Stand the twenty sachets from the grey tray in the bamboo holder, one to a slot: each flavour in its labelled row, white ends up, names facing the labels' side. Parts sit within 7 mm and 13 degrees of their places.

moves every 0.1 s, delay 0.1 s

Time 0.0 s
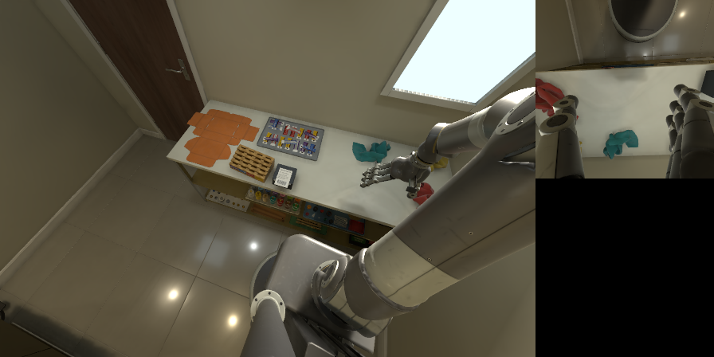C560 R624663334500600500409500542152t500408676i530590678m500590678r470590678e574529279

hold
Ri500503499r500503499
Ri500513494r500513494
Ri500520490r500520490
Ri500527483r500527483
Ri500521485r500521485
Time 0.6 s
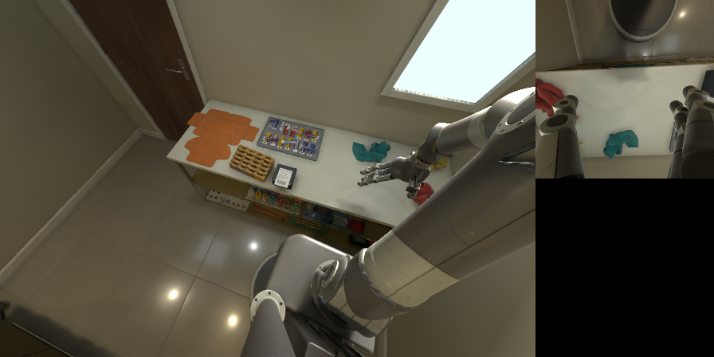C560 R624663334500600500409500542152t500407676i530610668m500590678r470610668e574529279

Ri500513489r500513489
Ri500507494r500507494
hold
Rt500501500m500499500
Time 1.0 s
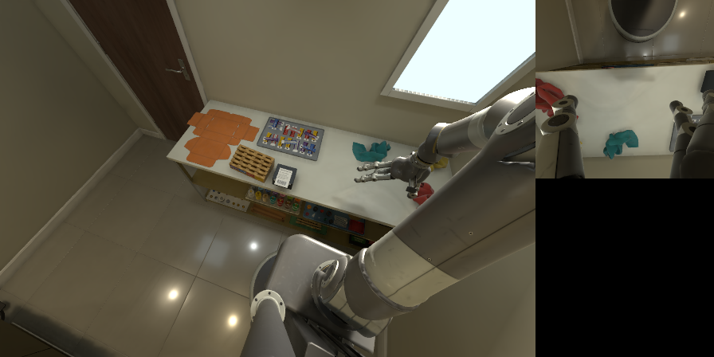C560 R624663334500600500409500542152t500407676i530625657m500590678r470625657e574529279

R500497501t500509500m500491500
R499492502t500512500m500488500
R497485506501503499500t500511499m500489499
R494478512503507498500t500509499m500490499
R491475519503516498500t500507500m500489500
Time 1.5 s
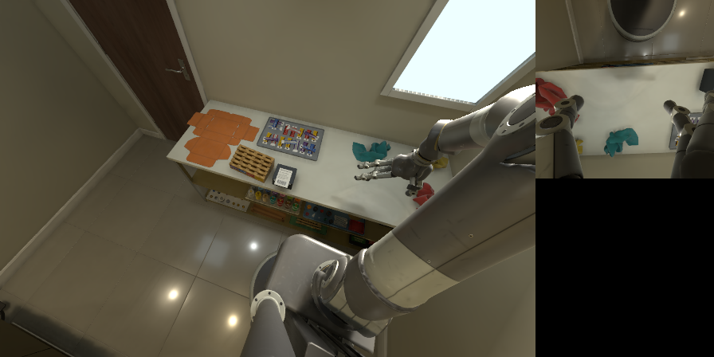C560 R623658336501600501411500546133t500420676i530625657m500576678r470625657e571527277

R490476523501527498500t500507500m500488500
R490479526500534498500t500507500m500488500
R489483526500536498500t500507500m500488500
R489485525501536498500t500508500m500488500
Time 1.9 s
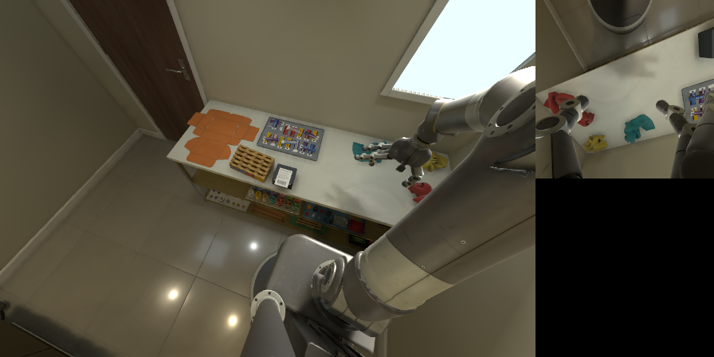C560 R619648347505600502438502579110t500428676i530625657m500562678r470625657e565526279

R489487525501536498500t500508499m500488500
R489489526501536499500t500509500m500488497
R489491527502536499500t500509500m500488491
R489493527502536498500t500510500m500487485
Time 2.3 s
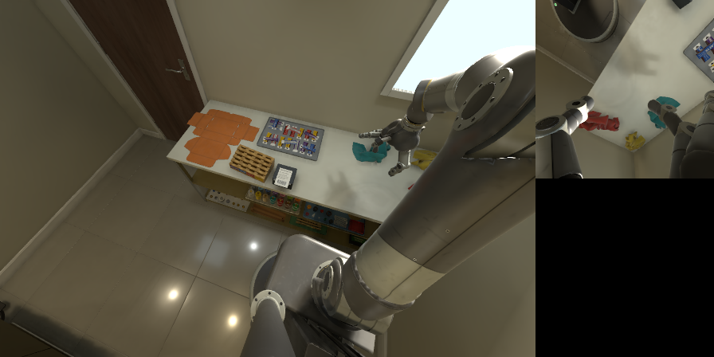C560 R614643358508600499490502600086t500437676i530625657m500546676r470625657e562529285

R489493527502536498500t500510500m500488486
R489495527503535498500t500510500m500489491
R489496526504535499500t500510495m500497496
R489497525504536499500t500512489m500496499
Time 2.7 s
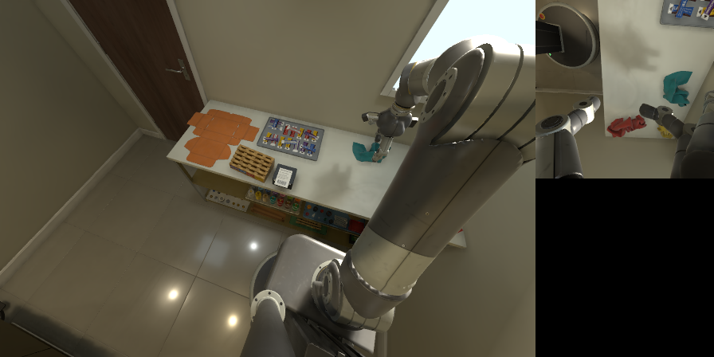C560 R610640371510599497545498589059t500448676i530625657m500531661r470625657e558532294

R489498525504536499500t500512485
R490499526504536499500t500513486
R490499526504536500500t500510491e488514521
R490501524504535501500t500504499i500499501m500497499r500499501
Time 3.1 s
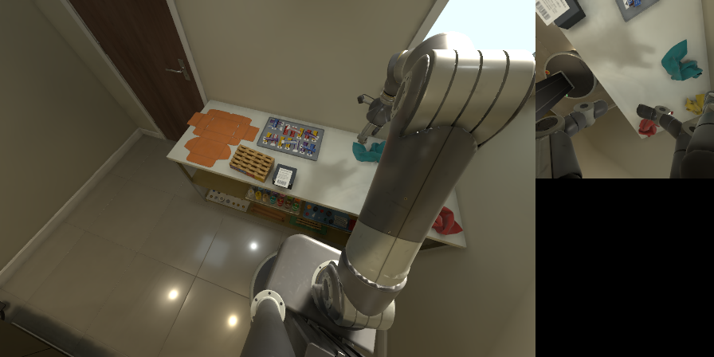C560 R606639381510599497582493557042t500463662i530625657m500528660r470625657e555536300

R490502524504535501500t500499504i500495504m500491496r500495504
R491503524504536501500t500498500i500500501m500501500r500500501
R491504524503536501500t500500498i500501499r500501499
R490506525503535502500t500503498m500505502
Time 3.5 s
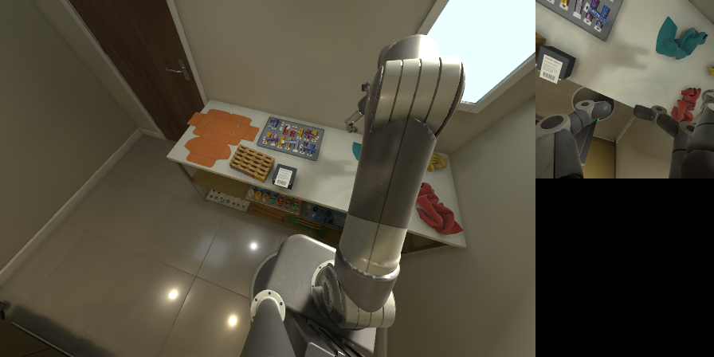C560 R601640393507600498600493497035t500466659i530623658m500525659r470623658e550545312

R489508527503533503500t500503499
R491509525503525504500
R493511520502514504500
R495508512502506503500t500501500
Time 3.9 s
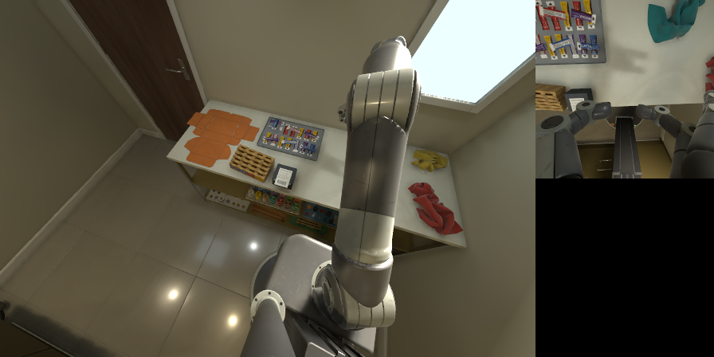C560 R596644404502600499589498455036t500469658i530624657m500528660r470624657e550554320

R498504505501502501500
R500500501
hold
hold
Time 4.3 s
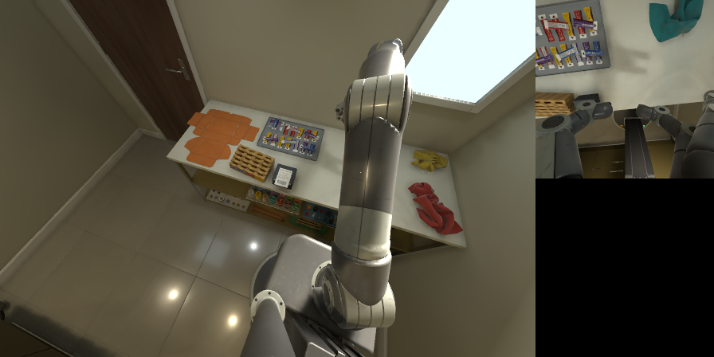C560 R595645407500600500587500451035t500469658i530624657m500528660r470624657e551556321

hold
B500500501
B500500506
B500500515
B500500525
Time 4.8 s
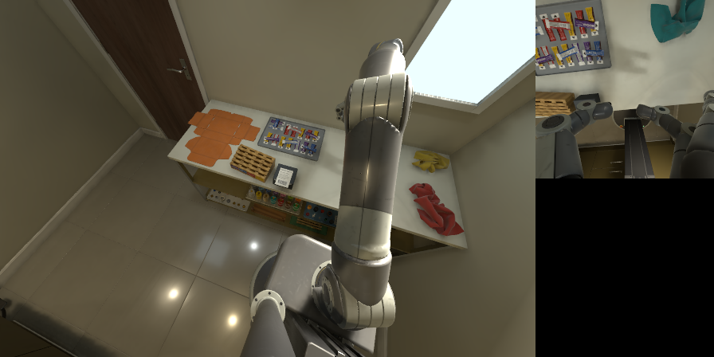C560 R595645407500600500588500452035t500469658i530624657m500528660r470624657e551555321

R498500500 B500500534
R498500500 B500500543
B500500551
R499499500 B500500559
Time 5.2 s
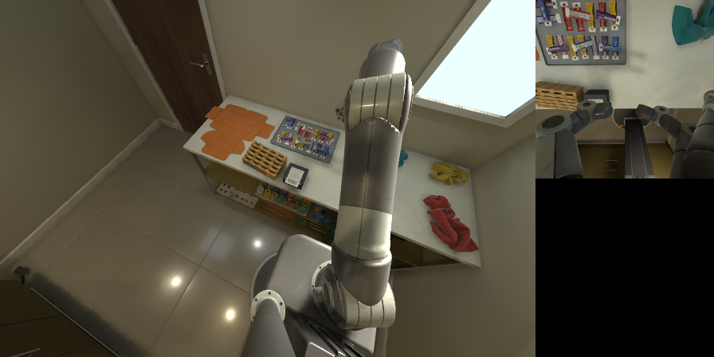C560 R595645407500600500588500452035t500469658i530624657m500528660r470624657e552555321

B500500565
R499500500 B500500570
R499500500 B500500573
B500500576
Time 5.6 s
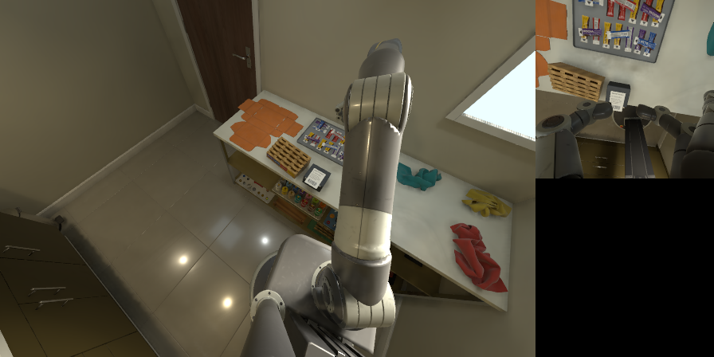C560 R595645407500600500588500452035t500469658i530624657m500528660r470624657e550555321

B500500578
B500500578
B500500578
B500500575
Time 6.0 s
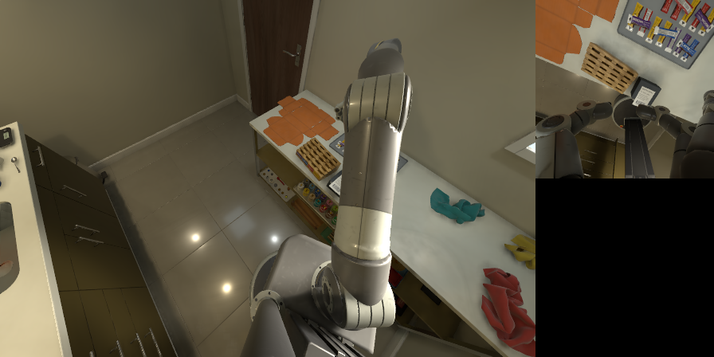C560 R595645407500600499588500452035t500469658i530624657m500528660r470624657e550555321

B500500572
B500500567
B500500561
B500500555
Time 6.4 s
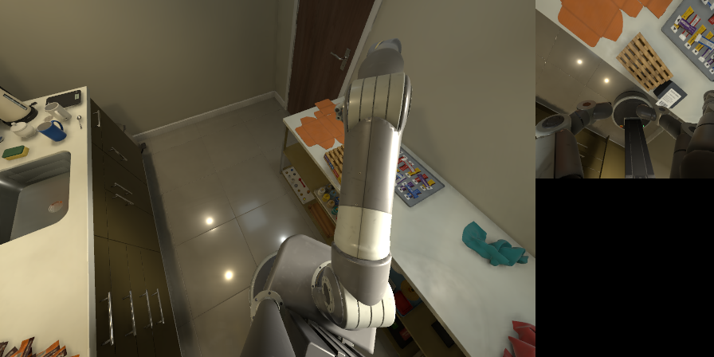C560 R595645407500600499588499452035t500469658i530624657m500528660r470624657e550555321

R501500499 B500500548
B500500539
B500500530
R502500500 B500500520
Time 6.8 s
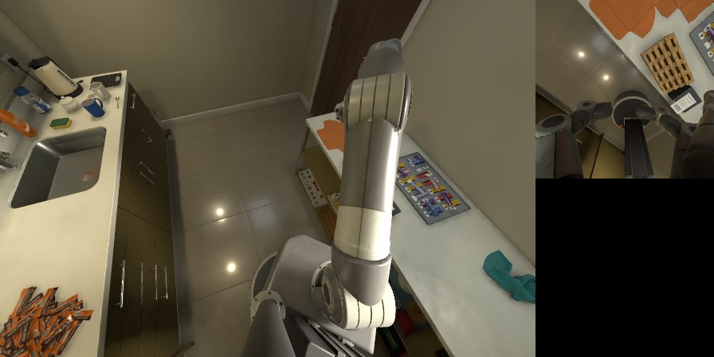C560 R595645407500600500588499452035t500469658i530624657m500528660r470624657e550555321

B500500510
R502500499 B503500503
B514500500
B528500499
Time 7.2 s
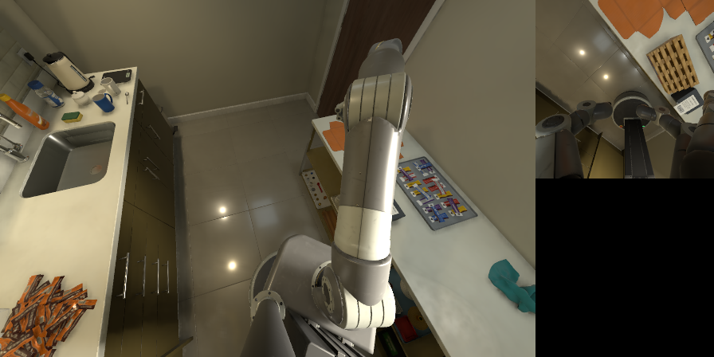C560 R596645407500600500588500452035t500469658i530624657m500528660r470624657e551555322

B541500499
B550500499
B556500499
B557500500
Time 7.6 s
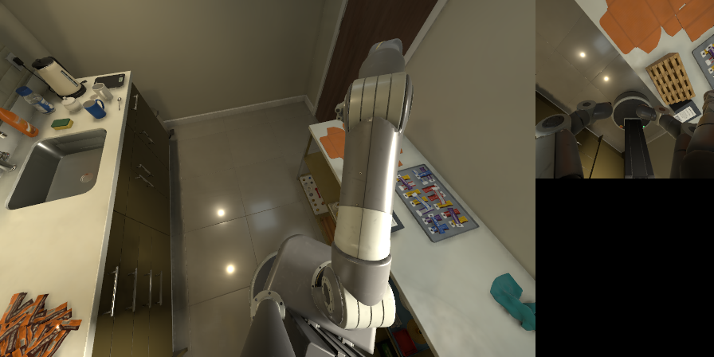C560 R595645407500600500588500452035t500469658i530624657m500528660r470624657e549555318

B555500500
B549500500
B540500499
B528500499
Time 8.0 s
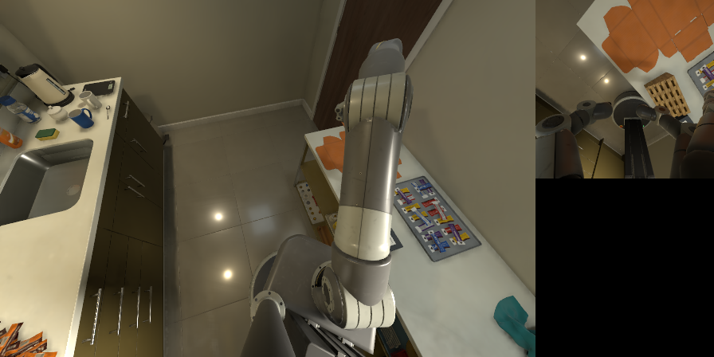C560 R595646406500600499588500452035t500469658i530624657m500528660r470624657e550555320

B514500500
B503500497
B499500488
B499500476
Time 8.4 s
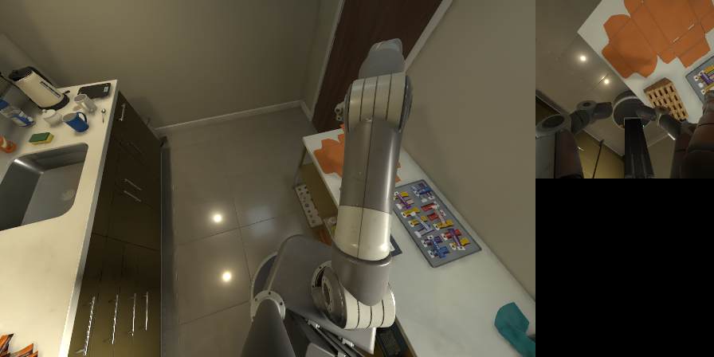C560 R595645407500600500588500452035t500469658i530624657m500528660r470624657e551555322

R503501501 B500500464
R503500500 B500500455
R502499499 B500500447
B500500439
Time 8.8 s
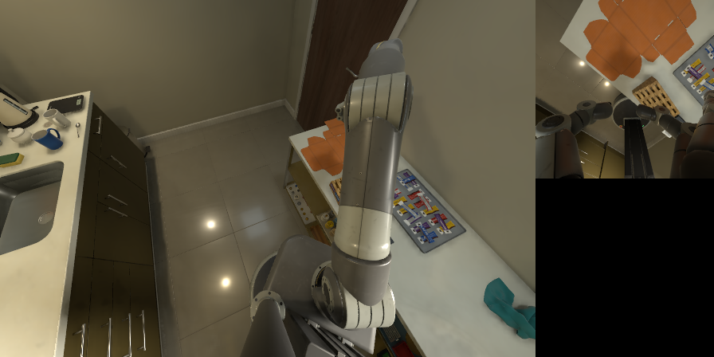C560 R596645407500600500588500452035t500469658i530624657m500528660r470624657e551555321

B500500433
B500500428
R501500499 B500500425
B500500423
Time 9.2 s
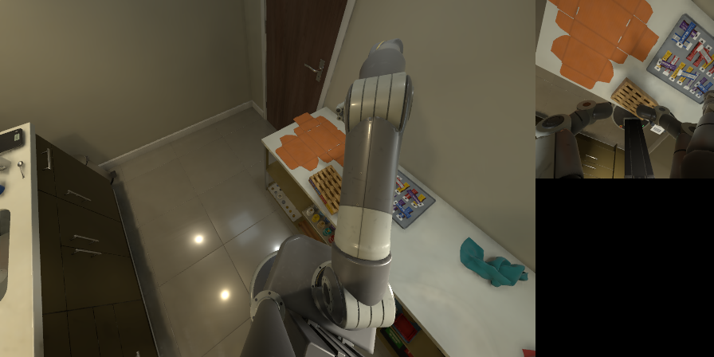C560 R596645406500600499588500452035t500469658i530624657m500528660r470624657e551555321

B500500424
B500500426
B500500430
B500500435
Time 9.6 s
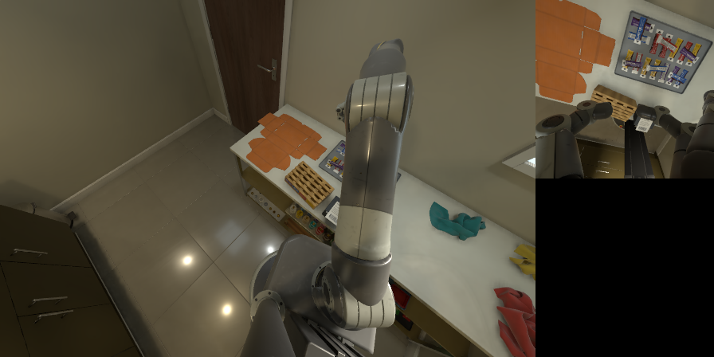C560 R596645406500600500588500452035t500469658i530624657m500528660r470624657e548555321

B500500442
B500500450
R499500500 B500500459
B500500469
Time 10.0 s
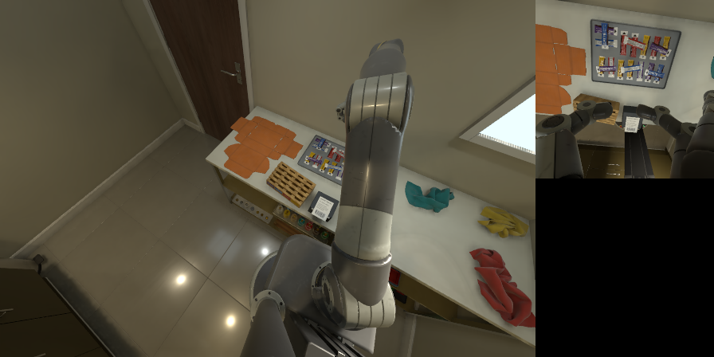C560 R596645406500600500588500452035t500469658i530624657m500528660r470624657e549555321

R498500500 B500500480
B500500491
R498499501 B506500498
B516500501
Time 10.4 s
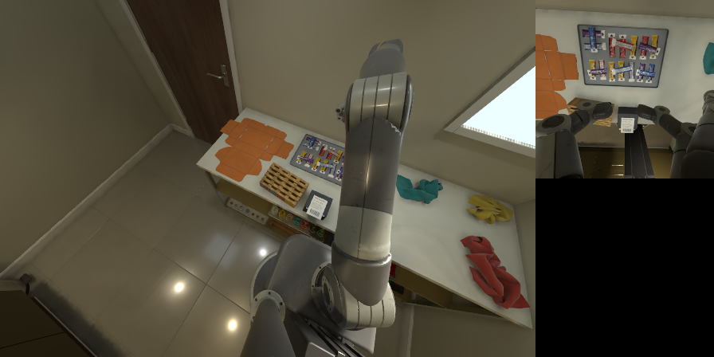C560 R596645407500600500588500452035t500469658i530624657m500528660r470624657e551555322

B522500501
B518500501
R500500499
hold
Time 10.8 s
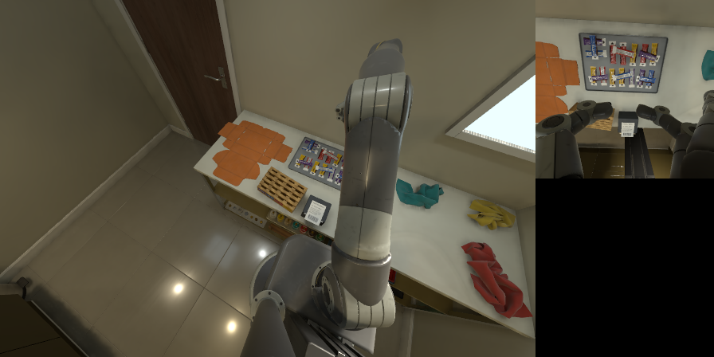C560 R595646406500600499588500452035t500469658i530624657m500528660r470624657e550555320

hold
hold
hold
hold
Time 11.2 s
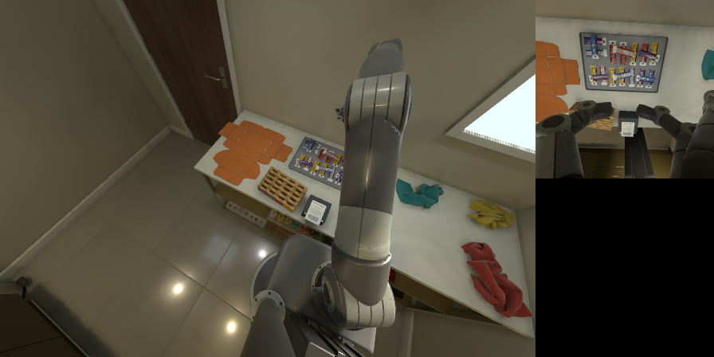C560 R595645407500600499588500452035t500469658i530624657m500528660r470624657e550555321

hold
R500502500
R500508500e500507500
R500515500e500515500
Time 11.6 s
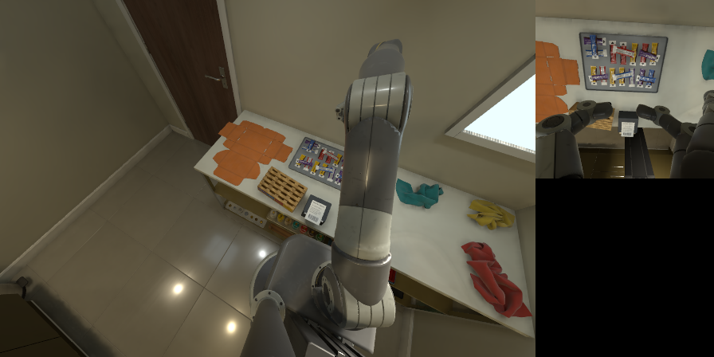C560 R595646407500600500588500452035t500469658i530624657m500528660r470624657e551555321

R500520500e500520500
R500525500e500522501
R500525500e500522501
R500520500e500520500
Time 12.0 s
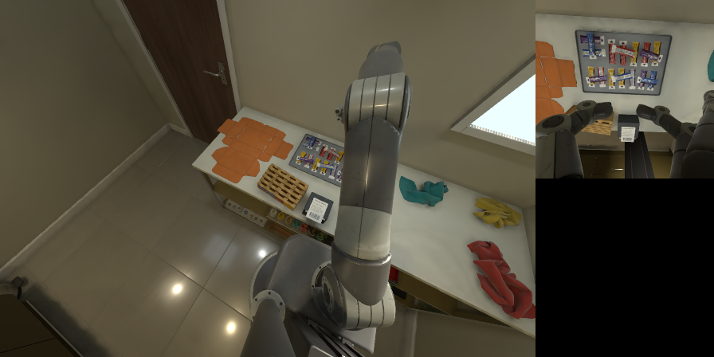C560 R595647407500600499588500452035t500469658i530624657m500528660r470624657e551556322

R500518500e500519500
R500518499e500519500
R500520500e500520500
R500518500e500520500
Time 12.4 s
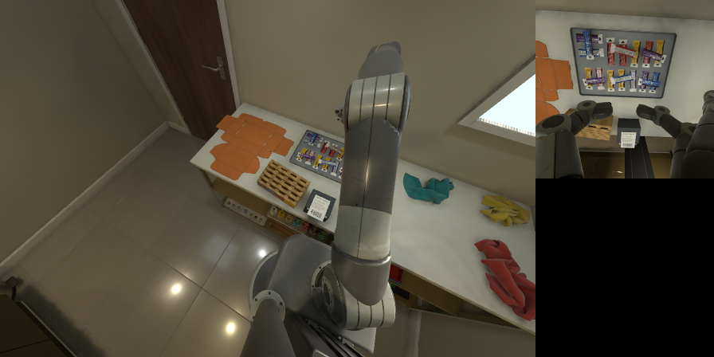C560 R595647407500600500588500452035t500469658i530624657m500528660r470624657e551556322

R500511500e500517499
R500503500
hold
hold
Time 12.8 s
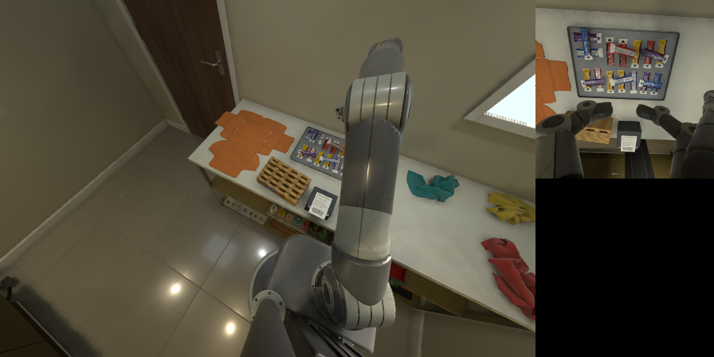C560 R595645407500600500588500452035t500469658i530624657m500528660r470624657e551555321

hold
hold
R498504496
R495508492499499501500
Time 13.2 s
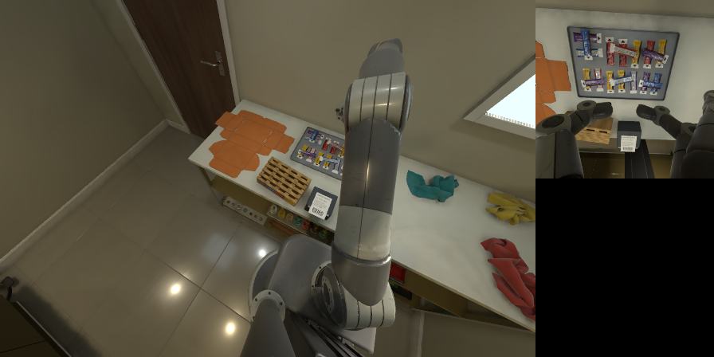C560 R595646406500600500588500452035t500469658i530624657m500528660r470624657e550555321

R490512484499495503500
R486517476499488505500
R482524469502478507500
R481532467506468507500
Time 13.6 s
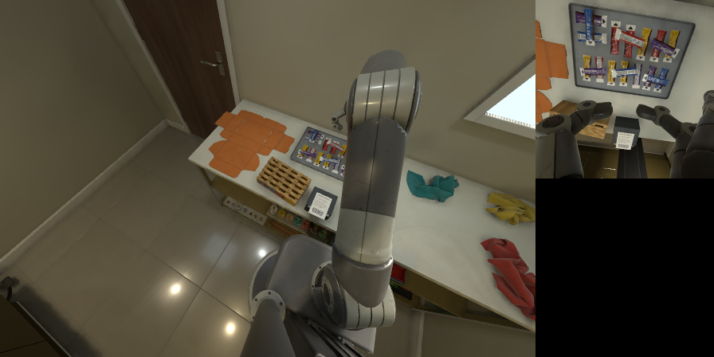C560 R590652398495600499593505465035t500469658i530624657m500528660r470624657e550551318

R482538470508464505500
R485542474508464502500
R488545480508464498500
R490547484508464495500
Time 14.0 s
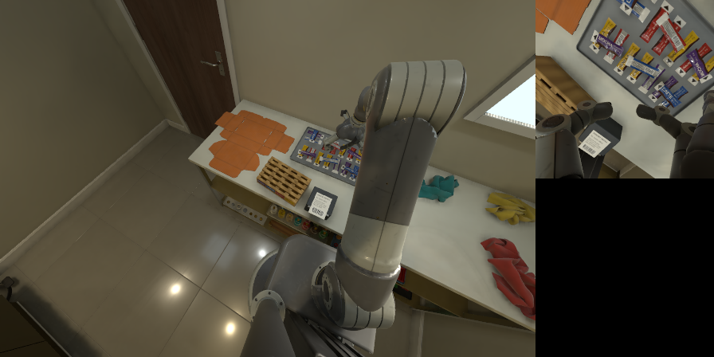C560 R582672385489599506596509527035t500469658i530624657m500528660r470624657e555544310

R492546488506464492500
R494545491505465490500
R495545494504465488500
R496545495502468488500
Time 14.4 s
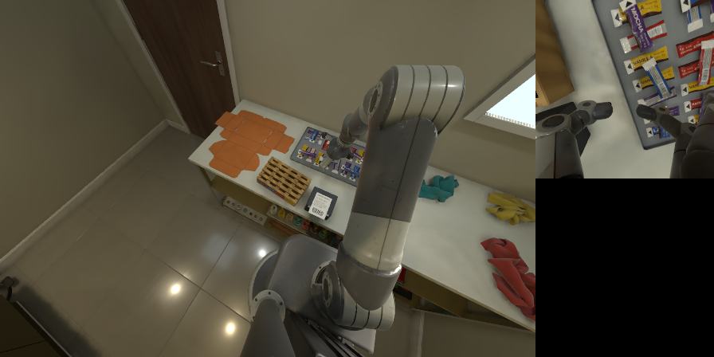C560 R579693381499600510567494574035t500469658i530624657m500528660r470624657e557549315

R497542497500478491500
R499538498499489495500
R500529499499496498500
R500520499
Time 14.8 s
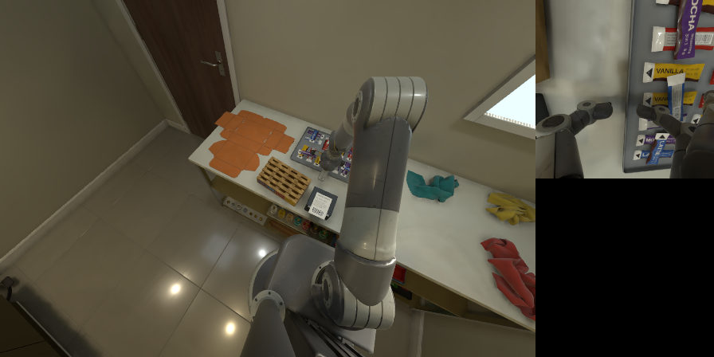C560 R578710380505599509548490587035t500469658i530624657m500528660r470624657e556558323

R500509500
R500502500
hold
R500500500
R500500500
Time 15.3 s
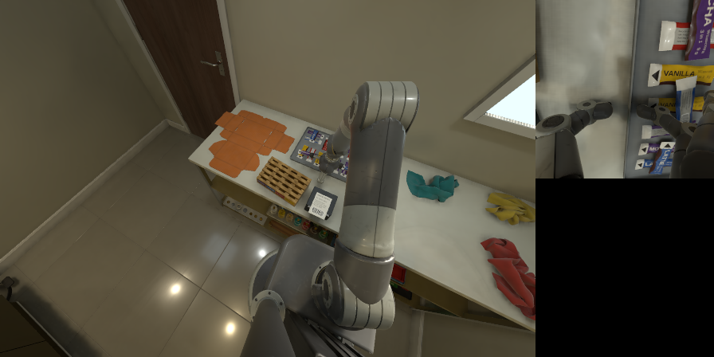C560 R578712380505599509548489587035t500470658i530624657m500528660r470624657e556560324

R499500498
R497500494
R494500490
R493500486
R492500485
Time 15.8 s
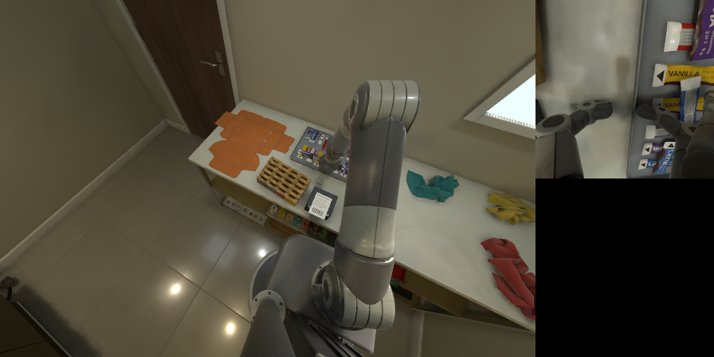C560 R576712377505599509548489587036t500470658i530624657m500529660r470624657e555559323

R492501484m500495499
R494501487
R495500491m500494499
R498498496m500493498
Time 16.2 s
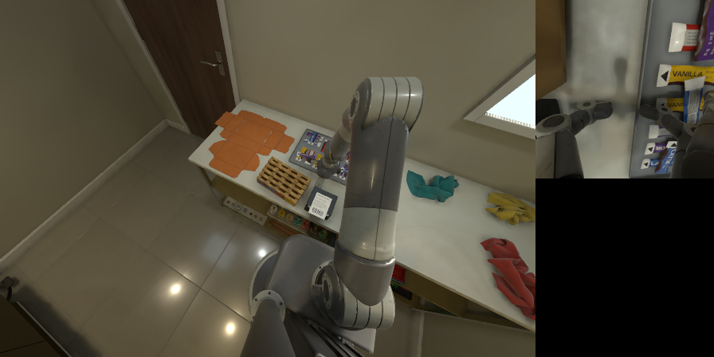C560 R573712371505599510548489587039t500470658i530624657m500532661r470624657e554556321

R500495500
R502490502m500494498
R502486502
R501490501m500501500
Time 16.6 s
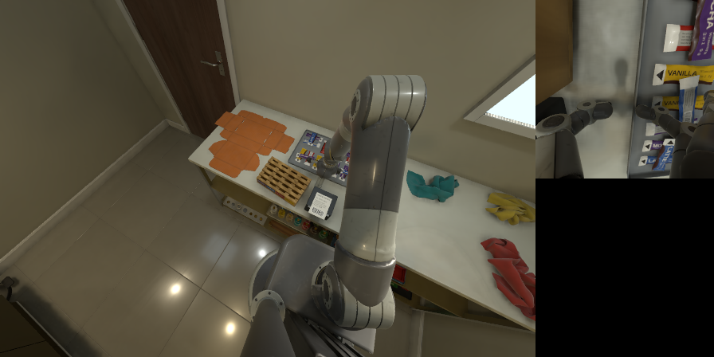C560 R573709371505599509548489587032t500469658i530624657m500525659r470624657e553553319

R500497501m500503501
hold
hold
R500495501
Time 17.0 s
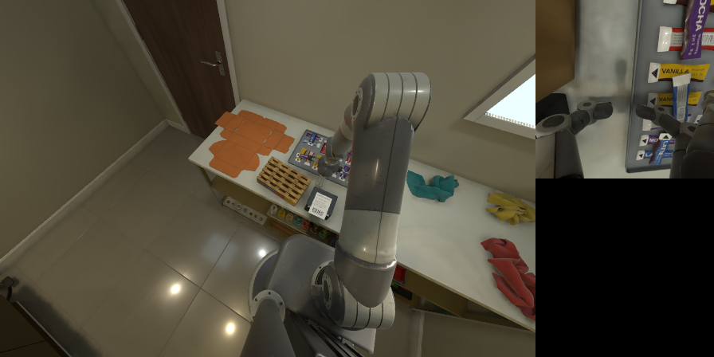C560 R574707372505599509548489587034t500470658i530624657m500527660r470624657e553553319

R499490505500499500500
R498487514498496499500
R497486524496491497500
R496487534493480494500
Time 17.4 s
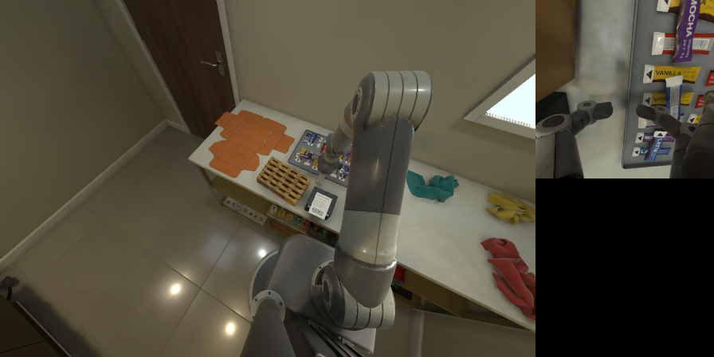C560 R573704375505600508546490588034t500470658i530624657m500528660r470624657e552552319

R495490539490471493500
R495493540489467494500
R495495540489466496500
R495495540491466499500
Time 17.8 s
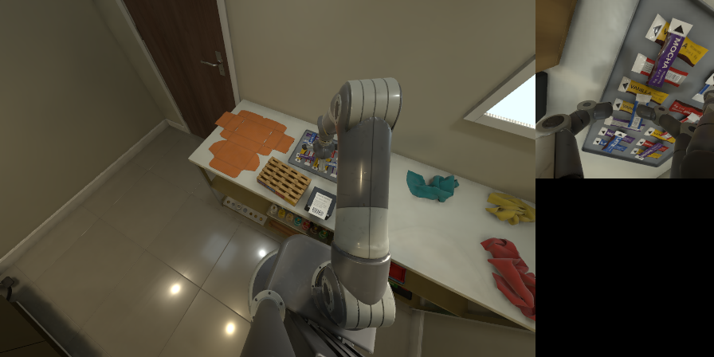C560 R572699391513599498507501600034t500470658i530624657m500528660r470624657e547560324

R495496541493466502500
R496497541495465505500
R497497540497465507500
R496497540500465508500
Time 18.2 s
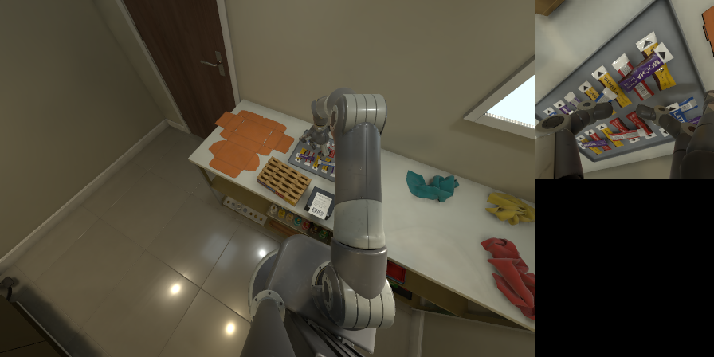C560 R569697411512599493448512585034t500470658i530624657m500528660r470624657e555577334

R496499539502467509500
R497504538503471509500
R498510535504477508500
R498516523504488505500
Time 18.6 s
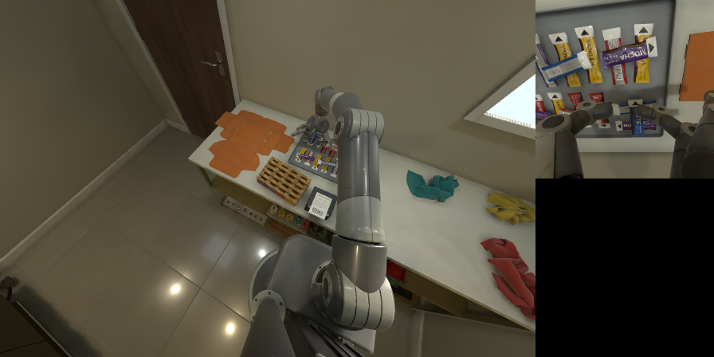C560 R567698428501600498414502551034t500470658i530624657m500528660r470624657e561594339

R498518511
R499511504
R500504502501500500500
hold
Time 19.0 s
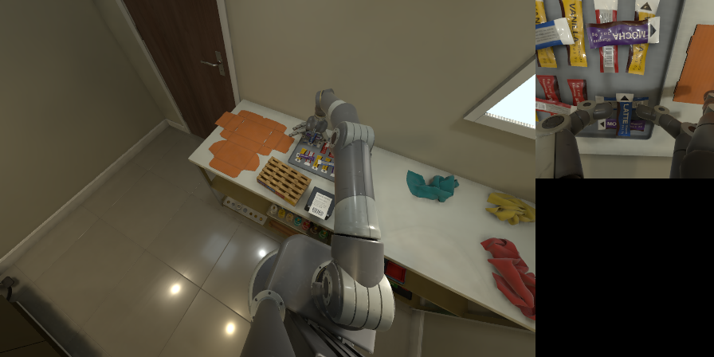C560 R567704433498600501411498546034t500470658i530624657m500528660r470624657e562601340

hold
R498506500500499500500
R498514501
R498517501
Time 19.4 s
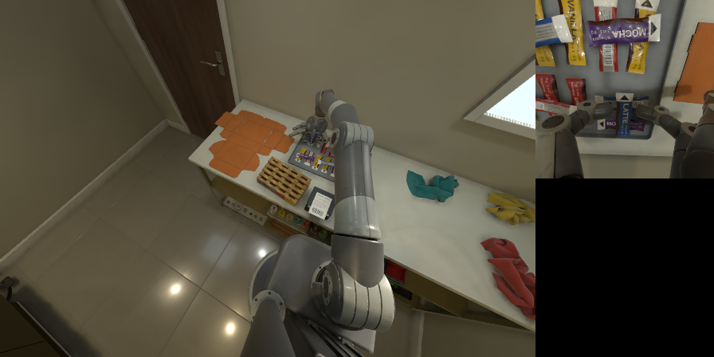C560 R567706433498600501411498545034t500470658i530624657m500528660r470624657e561603341

R499515500
R500508500
hold
hold
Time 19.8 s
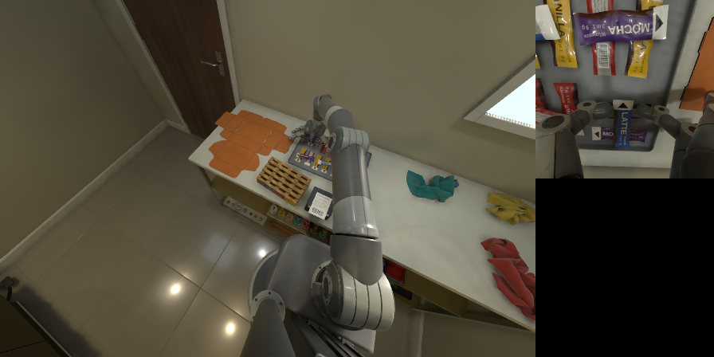C560 R566711434498600501411498545034t500470658i530624657m500528660r470624657e561606341

Rt500505500m500496500
Rm500495500
Rt500505500m500495500
Rm500495500
Rt500498501m500499500
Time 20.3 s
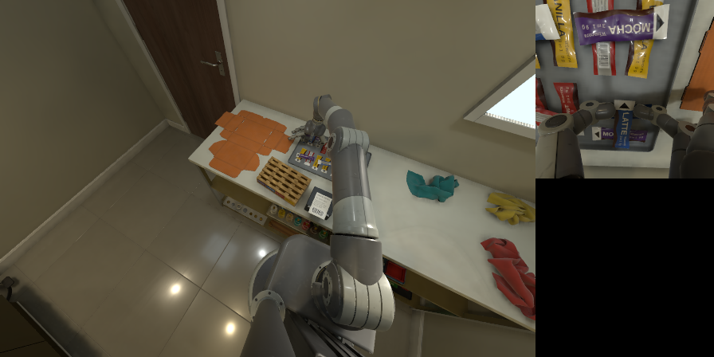C560 R566711434498600501411498545025t500474657i530624657m500523660r470624657e561606341

Rt500499500i500498502m500498499r500498502
Ri500495504r500495504
Rt500501499i500494505m500498499r500494505
Ri500493505r500493505
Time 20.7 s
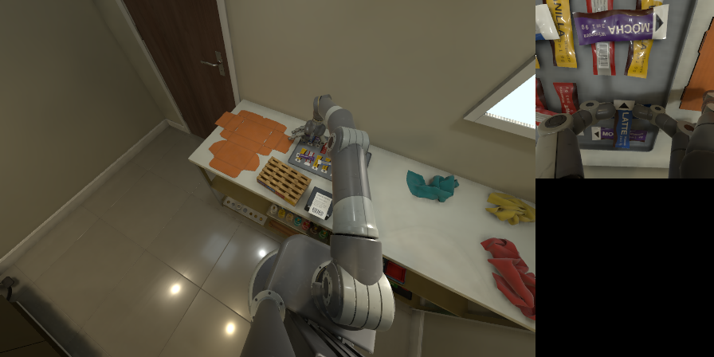C560 R566711434498600501411498545025t500474657i530622659m500522660r470622659e561606341

Ri500495504m500498500r500495504
Rt500501500i500495504r500495504
hold
hold
